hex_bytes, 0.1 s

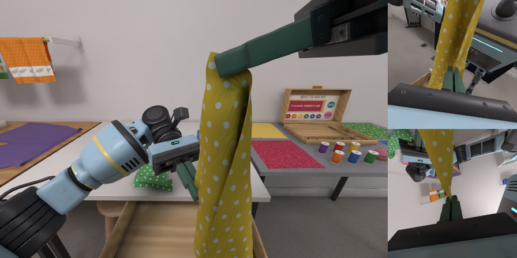R 35 0 159, -90 35 25, -26 1 -97, 2. L 7 219 204, 49 34 -80, -85 0 -52, 2. Base. Head 0 24. Camera 1201, 0 41 91, 100 0 0

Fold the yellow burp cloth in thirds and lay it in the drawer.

80C7F480880F7EC82BFFF8058107E581B7DA7EDFFF800800800800800
